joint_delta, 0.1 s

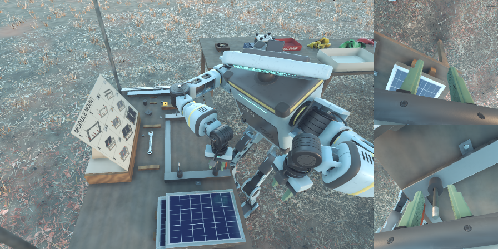R joints 116 3 -91 98 87 -89 49, 407 69 878, 0 0 -100, 71 -70 0, 42. L joints 146 75 -95 130 -71 101 -139, 363 331 1023, 1 0 -100, 26 97 0, 42. Torso joints 378. Base. Camera 810 437 1643, -40 -61 -69, -83 55 0

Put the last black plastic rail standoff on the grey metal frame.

R531499538500537465501500 B500500500
